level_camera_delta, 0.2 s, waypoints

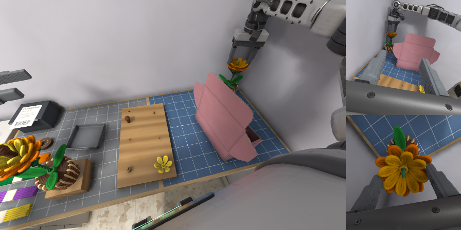R 299 308 552, 0 100 0, -100 0 10, 73. L -318 169 214, 92 2 39, 39 0 -92, 56. Base. Head -22 52. Camera 1299, 0 78 62, 100 0 0

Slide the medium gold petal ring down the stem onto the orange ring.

R500500500500500500515 L500500500 B500500500 E500500
